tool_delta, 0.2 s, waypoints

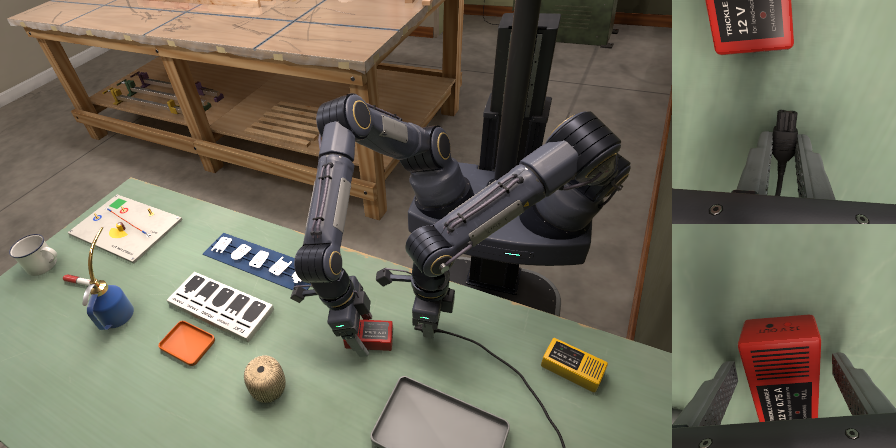R -50 842 579, 29 96 -4, 14 0 99, 80. L 86 831 573, 0 100 0, 31 0 95, 19. Camera 1667, -9 67 74, 99 13 0

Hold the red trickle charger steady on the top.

R504500498500498500500 L500499501500500498482
